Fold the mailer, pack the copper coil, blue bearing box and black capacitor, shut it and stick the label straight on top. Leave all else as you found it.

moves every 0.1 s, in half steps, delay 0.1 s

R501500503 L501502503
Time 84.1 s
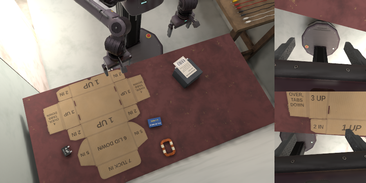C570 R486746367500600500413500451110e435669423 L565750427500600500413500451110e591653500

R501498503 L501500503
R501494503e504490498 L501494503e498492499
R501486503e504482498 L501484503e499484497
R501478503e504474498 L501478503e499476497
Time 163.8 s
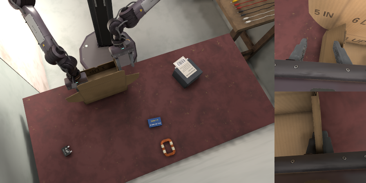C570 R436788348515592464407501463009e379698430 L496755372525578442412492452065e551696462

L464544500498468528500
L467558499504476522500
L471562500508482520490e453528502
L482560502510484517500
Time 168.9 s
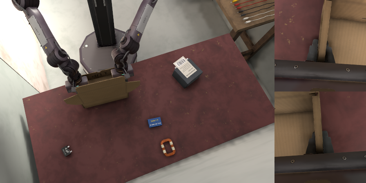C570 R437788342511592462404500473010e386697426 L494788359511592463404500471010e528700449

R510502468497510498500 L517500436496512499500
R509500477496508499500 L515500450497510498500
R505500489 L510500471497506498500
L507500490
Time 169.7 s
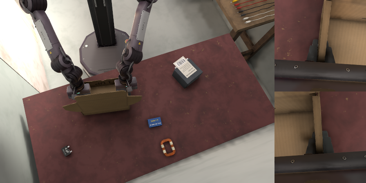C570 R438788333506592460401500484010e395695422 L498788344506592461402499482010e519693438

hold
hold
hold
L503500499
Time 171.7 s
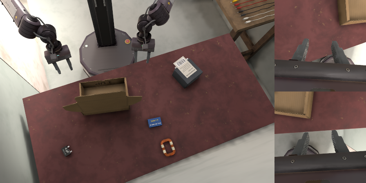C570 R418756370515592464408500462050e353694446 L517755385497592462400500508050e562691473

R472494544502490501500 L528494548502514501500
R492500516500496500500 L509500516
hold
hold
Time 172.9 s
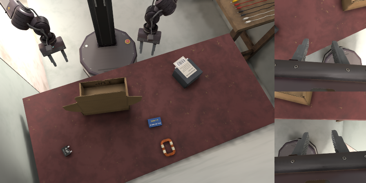C570 R413754378517593466410500456050e344689452 L522754395494593463401500516050e570684483

B500500499
B501503494
B504510483
B507518470
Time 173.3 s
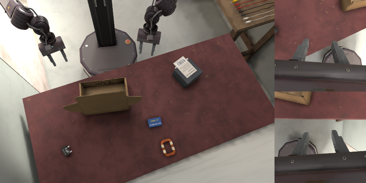C570 R412754379516593466410500457050e344689453 L521754394493593463402500518050e570684482

B511525457
B514531447
B517536438
B518539432
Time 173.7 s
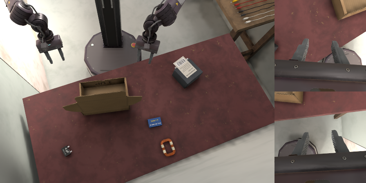C570 R407754382511593464405500470050e350689463 L518754381488593465405500531050e578684464

B519541428
B520542427
B519541428
B518538433
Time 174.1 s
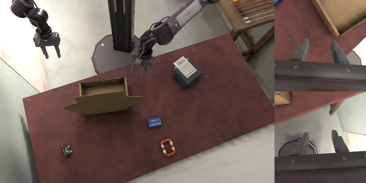C570 R401754387503593462400500492050e363689480 L509754362480593468414500552050e585684430

B516534440
B513529450
B510522460
B507515473
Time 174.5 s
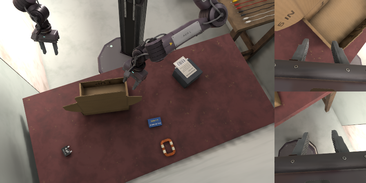C570 R398754392496593463400500509050e376689491 L499754349475593472425499566050e586684401

B503508487
hold
hold
hold
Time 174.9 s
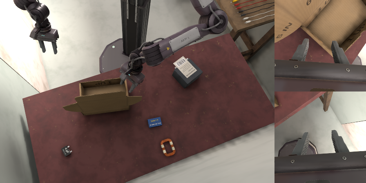C570 R397754394495593463401500513050e381689494 L496754346474593473427500568050e585684393

hold
hold
hold
hold
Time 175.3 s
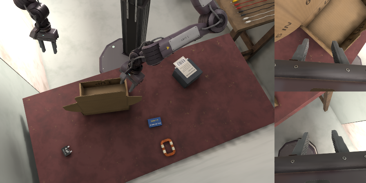C570 R396754394495593463401500513050e380689494 L496754347474593473427500568050e585684393

hold
hold
L509502501500498500507
L546508493497484501500
L587516482494470501514
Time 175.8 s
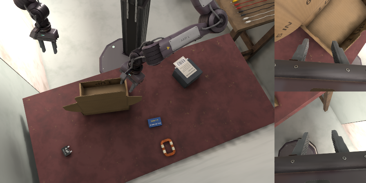C570 R396754394495593463401500513050e380689494 L497754347474593473427500568050e585684393

L602522468494466501500
L596528454496466502515
L590534445496466502500
L587534440494466501507
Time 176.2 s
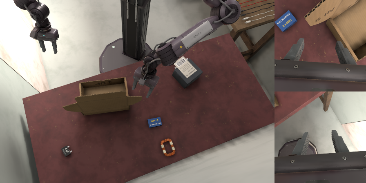C570 R397754394495593463401500513050e380689494 L517758339481592464412501548070e596675398

L583530435494464501500
L574526430494464501507
L560522420496464499500
L544516407496464499507
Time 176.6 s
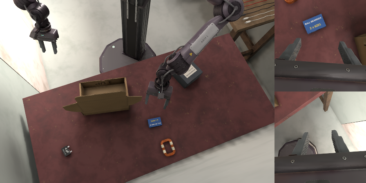C570 R396754394495593463401500513050e381689494 L535765324491590457403501523084e597674400

L533512399494466501500
L526508397493466500507e439536461
L526506397493466500500
L525508399494466501506
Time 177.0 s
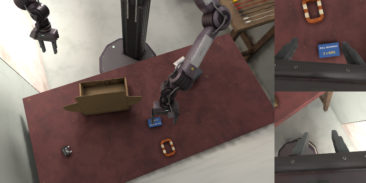C570 R397754394495593463401500513050e381689494 L544768302503588453400501496098e586683394

L524518405496468499500
L520528414496472499500
L513544446496482499500
L503556478497492501500
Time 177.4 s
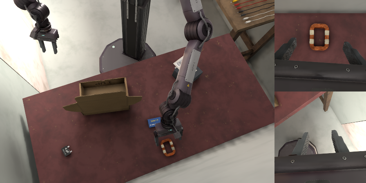C570 R397754394495593463401500513050e380689494 L549773281514587453404500471104e567688383

L501538496
L500512500498500499500
hold
hold
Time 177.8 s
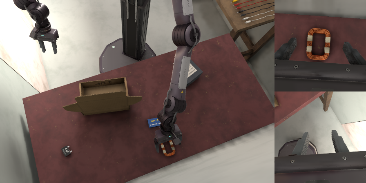C570 R396754394495593463401500513050e380689494 L550781277516587453405500468104e558688379

hold
hold
L498498503
L498498503
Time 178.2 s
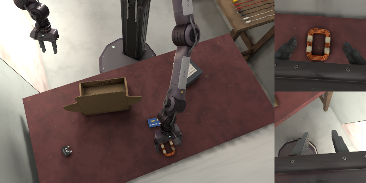C570 R397754394495593463401500513050e380689494 L550781277516587453405500468104e557688379

hold
hold
L501522503
L504540505
L504538505
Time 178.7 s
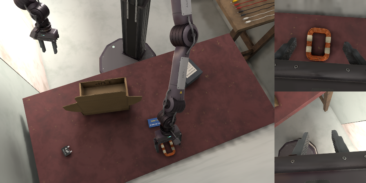C570 R397754394495593463401500513050e380689494 L550784277516587453405500468104e555688378

L501528506
L499516509500502500500
hold
hold
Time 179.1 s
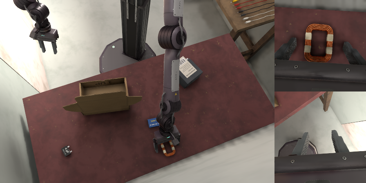C570 R396754394495593463401500513050e381689494 L550789278515587452405500469104e543686375

hold
hold
hold
L499498504500500500493
